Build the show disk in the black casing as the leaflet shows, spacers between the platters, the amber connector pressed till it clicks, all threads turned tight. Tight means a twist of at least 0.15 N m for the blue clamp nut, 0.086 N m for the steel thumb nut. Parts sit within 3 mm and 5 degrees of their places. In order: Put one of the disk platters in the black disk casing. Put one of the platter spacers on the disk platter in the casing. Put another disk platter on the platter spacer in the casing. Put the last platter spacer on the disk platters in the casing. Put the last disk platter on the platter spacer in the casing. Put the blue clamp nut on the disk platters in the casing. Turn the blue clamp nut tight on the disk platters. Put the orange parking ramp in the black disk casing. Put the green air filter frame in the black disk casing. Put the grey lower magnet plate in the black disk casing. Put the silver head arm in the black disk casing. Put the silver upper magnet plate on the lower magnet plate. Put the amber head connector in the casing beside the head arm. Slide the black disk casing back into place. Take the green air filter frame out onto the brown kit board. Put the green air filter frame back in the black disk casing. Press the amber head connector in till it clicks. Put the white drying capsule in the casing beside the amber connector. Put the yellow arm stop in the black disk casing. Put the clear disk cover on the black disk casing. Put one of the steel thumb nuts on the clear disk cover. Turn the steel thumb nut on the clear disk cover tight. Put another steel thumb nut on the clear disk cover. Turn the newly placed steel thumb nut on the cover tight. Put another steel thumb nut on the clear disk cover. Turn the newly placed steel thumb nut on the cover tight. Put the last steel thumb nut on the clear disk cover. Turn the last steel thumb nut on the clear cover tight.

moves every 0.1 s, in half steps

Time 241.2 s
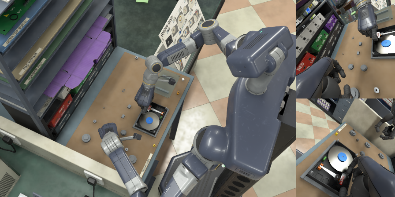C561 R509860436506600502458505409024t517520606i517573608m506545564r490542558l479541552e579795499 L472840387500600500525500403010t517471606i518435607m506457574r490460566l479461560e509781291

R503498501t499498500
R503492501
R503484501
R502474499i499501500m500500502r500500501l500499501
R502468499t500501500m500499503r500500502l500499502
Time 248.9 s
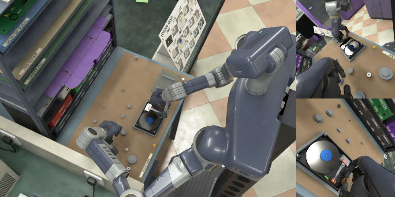C561 R525856434528596506412523541003t517533606i519558608m506545564r490542558l478541552e595829461 L471840387500600500442500418010t517471606i518435607m506457574r490460566l479461560e497781305

R503518503501502502500
hold
R502500499
hold
hold
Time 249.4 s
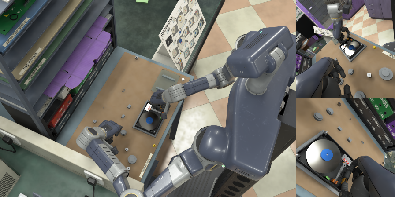C561 R525857434527596506412522541003t517533607i519558608m506545564r490542558l478541552e597829460 L471840387500600500442500418010t517471606i518435607m506457574r490460566l479461560e497781305

hold
hold
R505500502
hold
R503500503
hold
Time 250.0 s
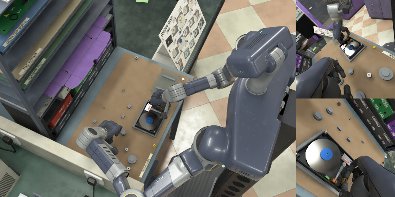C561 R526858434527596506412522541003t517533607i519558608m506545564r490542558l478541552e597830460 L471840387500600500442500418010t517471606i518435607m506457574r490460566l479461560e497781305

hold
hold
R503504501495506503500
R503510501488510508500
R503510501491508509500
R503506501495506504500
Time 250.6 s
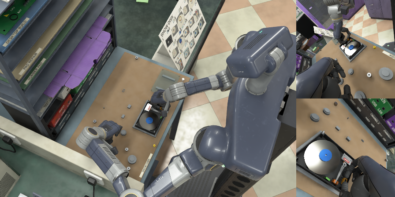C561 R526859434523597500413521544003t517533607i519558608m506545564r490542558l478541552e602831457 L471840387500600500442500418010t517471606i518435607m506457574r490460566l479461560e497781305

R502504499
R502502499498500501500
R503502501
R503502501
R503502501
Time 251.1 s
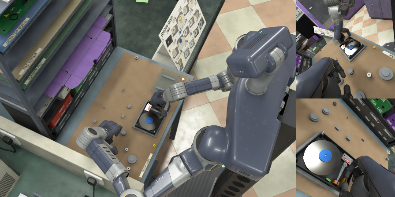C561 R525860434523597498413521545003t517533607i519558608m506545564r490542558l478541552e603831457 L471840387500600500442500418010t517471606i518435607m506457574r490460566l479461560e497781305

hold
R502500499
hold
R502500499
R500500500
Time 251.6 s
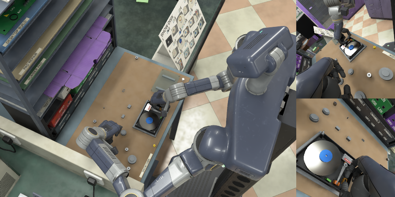C561 R525860434523597498413521545003t517533607i519558608m506545564r490542558l478541552e603831457 L471840387500600500442500418010t517471606i518435607m506457574r490460566l479461560e497781305

hold
hold
hold
hold
R504500500
hold
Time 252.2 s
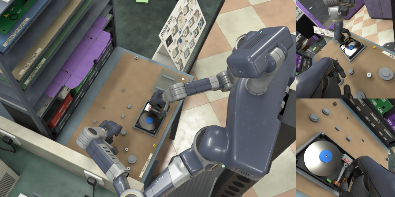C561 R525861434523597498413521545003t517533607i519558608m506545564r490542558l478541552e603831457 L471840387500600500442500418010t517471606i518435607m506457574r490460566l479461560e497781305

R503500501
hold
hold
R503500501500504500500
R502500499500508500500
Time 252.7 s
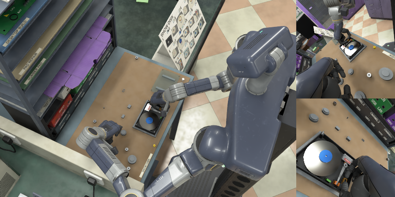C561 R525861434523597498414521546003t517533607i519558608m506545564r490542558l478541552e603831457 L471840387500600500442500418010t517471606i518435607m506457574r490460566l479461560e497781305

hold
hold
hold
Rt501503499i501494497r500501500
hold
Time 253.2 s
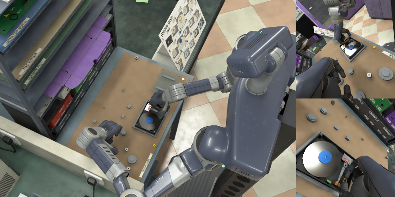C561 R525861433523597497415521548003t518533607i519557608m506545564r490542558l478541552e602831456 L471840387500600500442500418010t517471606i518435607m506457574r490460566l479461560e497781305

R502500499
hold
hold
hold
R502500504490496507500e515494522
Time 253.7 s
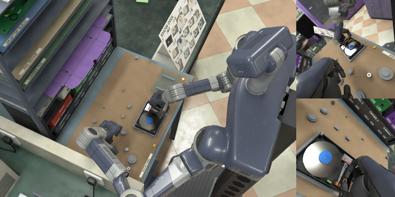C561 R525861433522597496414521547003t518532608i519557608m506545564r490542558l478541552e602831456 L471840387500600500442500418010t517471606i518435607m506457574r490460566l479461560e497781305

R503500505481492511500
R504500505485494507500
hold
hold
hold
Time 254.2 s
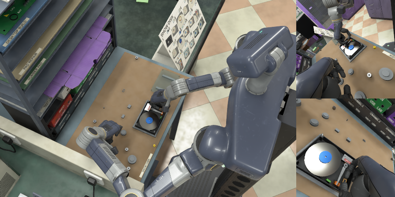C561 R525861433519598489412522542003t518532608i519556608m506545564r490542558l478541552e606829461 L471840387500600500442500418010t517471606i518435607m506457574r490460566l479461560e497781305

R503500501t500505497i500496498
hold
R503500503502500499500
R503500501504500498500
R503500501505500497500
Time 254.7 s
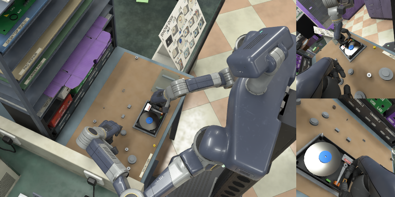C561 R525861434520598491412522543003t518532608i519557608m506545564r490542558l478541552e606830460 L471840387500600500442500418010t517471606i518435607m506457574r490460566l479461560e497781305

R503500501507500497500
R502500499507500497500
R503500501505500497500
R503500501504500498500
R503500501504500498500
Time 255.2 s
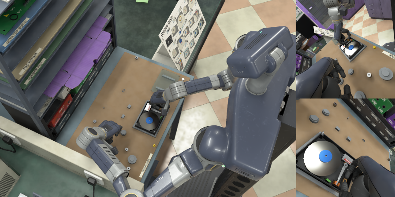C561 R525861434522597496413522544003t518532608i519557608m506545564r490542558l478541552e604830458 L471840387500600500442500418010t517471606i518435607m506457574r490460566l479461560e497781306

hold
hold
R503498501
hold
R502498499
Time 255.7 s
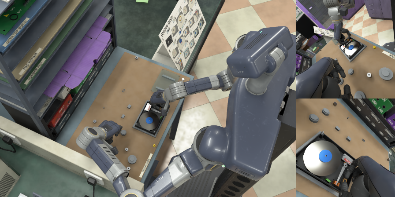C561 R525861434523597497413522544003t518533608i519557608m506545564r490542558l478541552e603830458 L471840387500600500442500418010t517471606i518435607m506457574r490460566l479461560e497781305

R501498497
R502498499497500503500
R502500499495500504500
R503500501493500503500
R503500501493500503500
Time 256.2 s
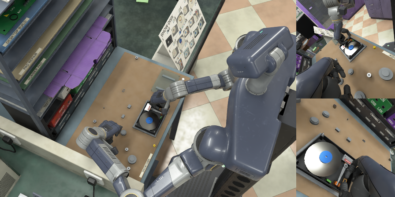C561 R524861433520598493412521543003t518533607i519557608m506545564r490542558l478541552e604830458 L471840387500600500442500418010t517471606i518435607m506457574r490460566l479461560e497781305

R503498501493500503500
R503498501493500503500
R503500501
hold
hold
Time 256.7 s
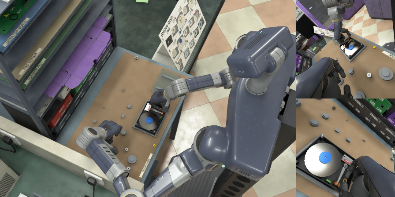C561 R524861433518598489412521542003t518533607i519557608m506545564r490542558l478541552e606830460 L471840387500600500442500418010t517471606i518435607m506457574r490460566l479461560e497781305

hold
R502500499
hold
hold
hold
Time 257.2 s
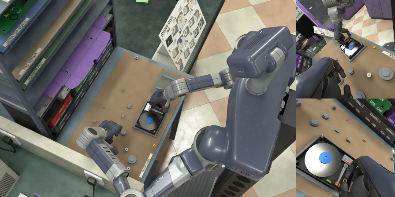C561 R524861433519598489412521542003t518533607i519557608m506545564r490542558l478541552e606830460 L471840387500600500442500418010t517471606i518435607m506457574r490460566l479461560e497781306

Rt499503498i500498499
R504500498t500501500i500499500
Rt500498500i500502500
Rt501497500i500503500
Rt501496500i500504500
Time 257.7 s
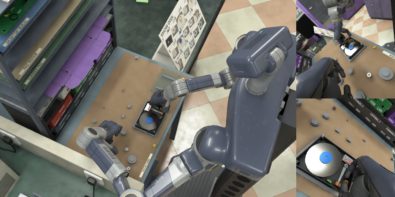C561 R524861433519598489412522542006t518531607i518559608m506545564r490542558l478541552e606830460 L471840387500600500442500418010t517471606i518435607m506457574r490460566l479461560e497781305

Rt500500499i499504500m500499504r500498503l501498502
Rm500500506r500499505l501498503
Rm500500506l500499502
Rm500500506r500500504l500500502
R504498500i500500499m500499504r500500502l500500502
